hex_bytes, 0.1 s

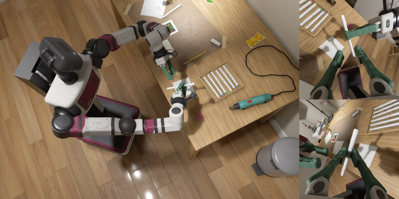R 61 1238 507, 20 46 87, 35 79 -50, 9. L 2 1198 559, 39 74 -55, -26 -48 -84, 32. Camera 2147, -9 94 33, 100 9 0

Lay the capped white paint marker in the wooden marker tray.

80A7F58098318458CCFFF7CE80C7F883083982CAD2
